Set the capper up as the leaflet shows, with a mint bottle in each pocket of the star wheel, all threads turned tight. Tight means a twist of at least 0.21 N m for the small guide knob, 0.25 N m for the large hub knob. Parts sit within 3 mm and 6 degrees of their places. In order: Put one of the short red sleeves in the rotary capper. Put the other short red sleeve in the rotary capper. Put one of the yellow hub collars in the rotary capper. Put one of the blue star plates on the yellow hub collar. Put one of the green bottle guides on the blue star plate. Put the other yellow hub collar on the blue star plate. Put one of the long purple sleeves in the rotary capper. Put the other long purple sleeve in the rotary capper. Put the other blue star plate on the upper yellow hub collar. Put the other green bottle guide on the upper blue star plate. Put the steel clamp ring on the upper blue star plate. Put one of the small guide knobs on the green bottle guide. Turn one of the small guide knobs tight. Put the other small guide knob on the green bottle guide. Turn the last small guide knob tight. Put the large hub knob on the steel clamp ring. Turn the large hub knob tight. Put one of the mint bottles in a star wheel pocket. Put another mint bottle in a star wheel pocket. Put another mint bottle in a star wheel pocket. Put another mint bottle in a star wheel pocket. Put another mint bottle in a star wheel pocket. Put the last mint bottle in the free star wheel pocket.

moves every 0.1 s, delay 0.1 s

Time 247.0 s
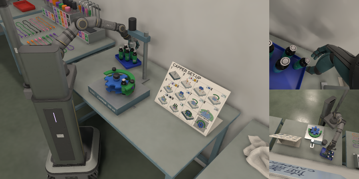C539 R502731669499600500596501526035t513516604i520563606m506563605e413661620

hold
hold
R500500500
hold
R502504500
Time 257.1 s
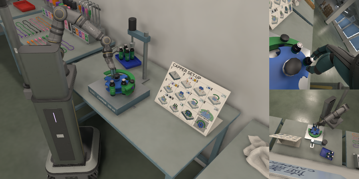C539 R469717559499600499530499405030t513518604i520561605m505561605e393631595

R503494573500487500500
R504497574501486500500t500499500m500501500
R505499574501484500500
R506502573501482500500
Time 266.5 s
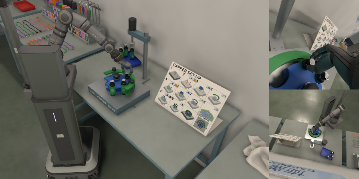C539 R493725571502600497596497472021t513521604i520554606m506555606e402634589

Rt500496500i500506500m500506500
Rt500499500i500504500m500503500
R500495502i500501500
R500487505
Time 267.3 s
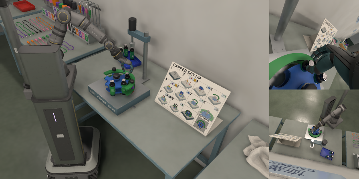C539 R492720574502600497596497473030t513518604i520561606m505561606e399633590

R492494564500494501500m500501500
R489497568501494501500
R487499568501493500500t500499501i500501500
R484501568501493500500
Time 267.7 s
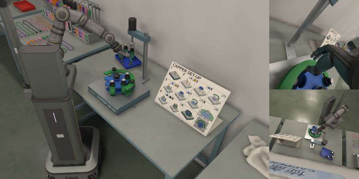C539 R490717594501600498598498479030t513518604i520561606m505561606e395632596

R483503568500492500500t500499500
R481504568500492501500
R481505568500492501500e491505518
R481506567501492501500
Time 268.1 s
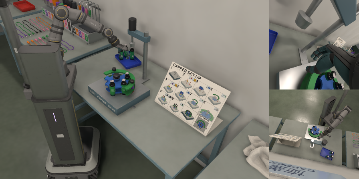C539 R484718616501600498599498487032t513517605i520561606m505561606e390633603

R483508567501492500500i500501500m500501500
R485509567501492500500
R487511568501493500500t500499500
R489512568501494500500
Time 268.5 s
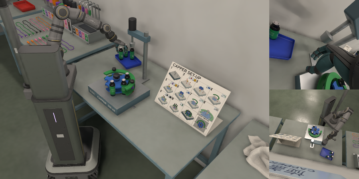C539 R478720638501600499600499496033t513517604i520562606m506562606e388636610

R491513568501495501500
R493514568500495501500
R495514567500496501500i500501500
R496516567500496500500
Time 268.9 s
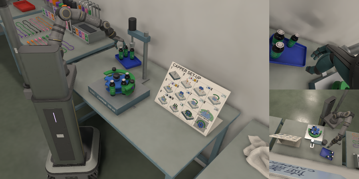C539 R475724660500600499600500502034t513516604i520562606m506562606e389643620

R497516561501497500500
R498517551
R499513535
R500508520501499500500
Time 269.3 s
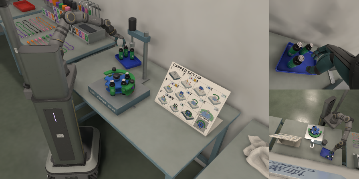C539 R473730680500600499600500506034t513516604i520563606m506562606e392654629

R500503508
hold
hold
R502504500
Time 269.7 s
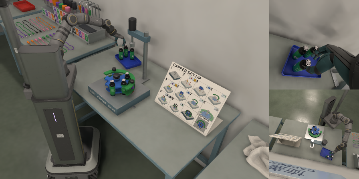C539 R473732685500600500600500507034t513516604i520563606m506562606e393658631

R504510500t500501500i500499500m500499500
R505515500i500498500
R503517500t500503500i500496500m500496500
R501514500t500505500i500494500m500494500
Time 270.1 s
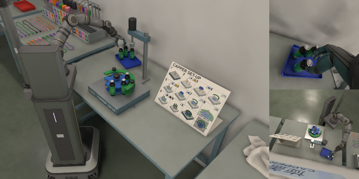C539 R474735685500600500600500507032t513517604i520562606m505562606e394659632

R500510500i500494500m500494500
Rt500504500i500494500m500494500
Rt500504500i500494500m500494500
Rt500504500i500494500
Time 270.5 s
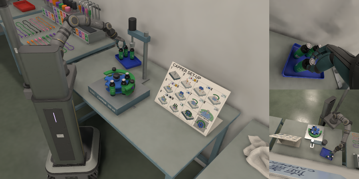C539 R474738685500600500600500507021t513522605i520555606m506555606e394661633

Rt500499500m500500499
Rt500506499i499497499m500497498
Rt501512497i499496498m500494497
hold
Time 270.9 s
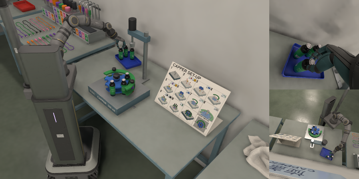C539 R474738685500600500600500507019t513521605i520552606m506553605e394661633

Rt501510497
R500495500i499495498
R500486500
R500475499
R500467499500501500500
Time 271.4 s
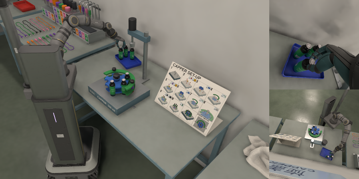C539 R474737685500600500600500507018t513522604i520552605m506553605e394661632

R499460494500504500500
R498452486500509500500t501512497i499495499
R497448475500515500500t501513497i499494499m499494498
R496449463500519500500t501514496i499494498
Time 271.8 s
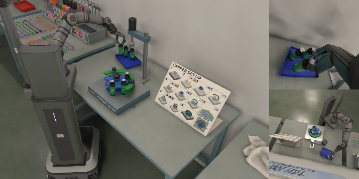C539 R474728685500600500600500505018t513522604i520552605m506553605e393655630

R495456455500522500500m499493498
R494463450499524500500
R494470449499524500500i498493498m500493497
R494474449499524500500
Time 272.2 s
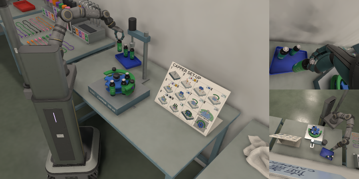C539 R473710671500600501598500480017t513523604i521552605m505553606e387647624

R494478448499524500500
R493481448499524500500
R493484448500524501500
R493485449500524500500
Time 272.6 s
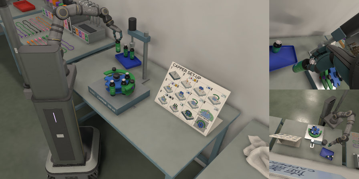C539 R471702654500600500589500455017t513523604i520552605m505553605e383641619

R493487450500525500500
R493488450499525500500
R492490450499524501500
R492491449499524501500
